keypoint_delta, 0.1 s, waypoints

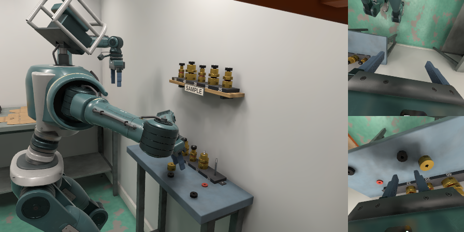R 45 442 922, 30 94 17, -49 0 87, 43. L -302 181 1327, 0 100 0, -47 0 88, 110. Base. Camera 494, 1 25 97, 100 -6 0

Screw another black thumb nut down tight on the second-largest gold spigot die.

R468514485500501498501501499 L500500500 B500500500
